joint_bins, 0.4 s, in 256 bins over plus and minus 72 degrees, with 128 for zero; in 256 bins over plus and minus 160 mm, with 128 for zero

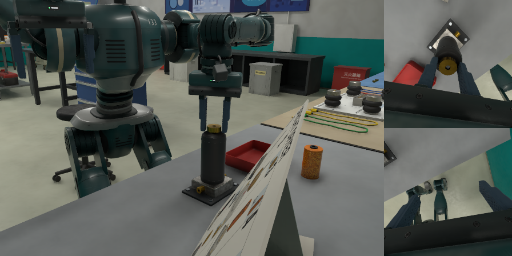R joints -23 129 38 110 -54 85 -141, 388 -284 299, 0 0 -100, 0 -100 0, 110. L joints 95 13 -92 79 -84 90 -161, 494 12 163, 0 -1 -100, -74 -68 0, 38. Torso joints 342. Base. Camera 1022 -421 381, -78 55 -31, 57 82 1

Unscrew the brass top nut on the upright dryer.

128 128 128 128 128 128 128 255 128 128 128 128 128 128 123 62 128 128 128 128
